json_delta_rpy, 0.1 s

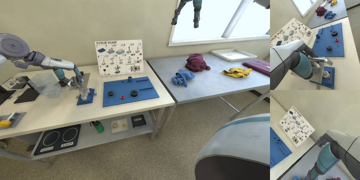R 600 -620 412, 0 0 -100, 100 0 0, 119, tips 21 -14 152, 30 130 154, 6 130 155. L 761 29 150, -3 -3 -100, -23 97 -3, 1, tips 19 -48 151, 37 -78 155, 7 -62 150. Base. Camera 219 -44 479, 62 -40 -68, -54 -84 0

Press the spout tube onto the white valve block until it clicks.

{"left": {"grip": 0.02, "thumb": {"thumb_x": 0.0, "thumb_y": 1.1, "thumb_z": 0.4}}}
